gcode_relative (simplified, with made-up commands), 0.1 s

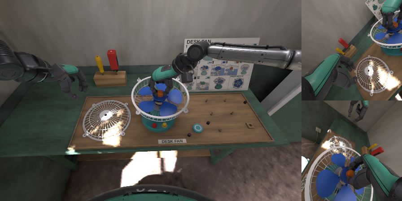R 466 -39 1029, 0 -1 -100, 28 96 -1, 19, tips 13 29 124, 24 61 125, 7 65 125, -10 40 59, -21 40 53. L 409 254 1090, 0 0 -100, -98 22 0, 23, tips 15 -28 124, 24 -66 125, 7 -65 126, -10 -40 66, -21 -39 60. Base. Head 0 49. Camera 87 0 1429, 64 0 -76, 0 -100 0

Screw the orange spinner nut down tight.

T1 G91 G1 X0.0 Y0.0 Z0.0 A0.0 B0.3 C-4.4 S4.0
T1 M100 (thumb) 1.0 4.1 -1.4
T1 M100 (index) -0.4 -1.1 -0.4
T1 M100 (middle) 0.4 -1.7 -0.9
T2 G91 G1 X0.0 Y0.0 Z0.0 A0.0 B0.0 C0.0 S22.4
